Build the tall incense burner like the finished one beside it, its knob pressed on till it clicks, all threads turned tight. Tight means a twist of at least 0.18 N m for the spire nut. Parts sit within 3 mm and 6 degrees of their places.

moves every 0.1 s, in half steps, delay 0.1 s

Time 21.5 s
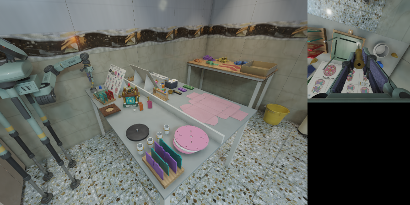C531 R325619581500600500421500561018e241587564

R500546500
R500554502
R500560502
R498564500
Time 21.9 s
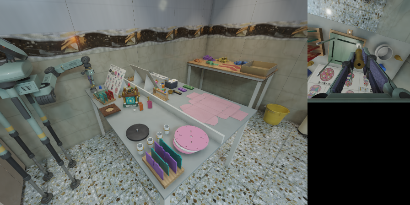C531 R325629581500600500421500561018e240591565

R498558500
R500550500
R500534500
R500520500
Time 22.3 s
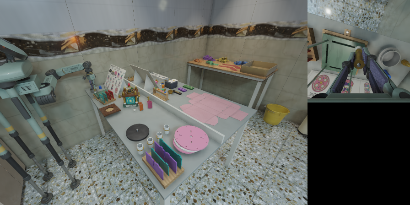C531 R325641581500600500421500561018e238598566

hold
hold
hold
R500500500500500500516
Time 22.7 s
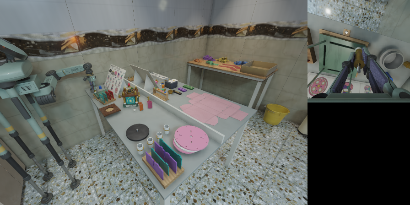C531 R325644581500600500421500561018e237599566

hold
hold
hold
hold
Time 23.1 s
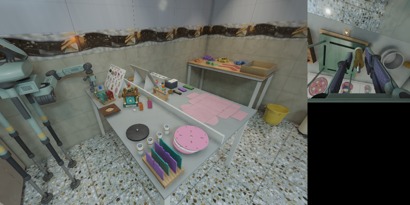C531 R325644581500600500421500561034e237599566

hold
R500472500
R500422500
R502394490
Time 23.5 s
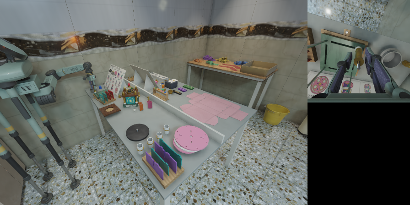C531 R325640581500600500421500561034e238598566

R508400477e517442488
R518428453500500500503
R530456423
R538480400
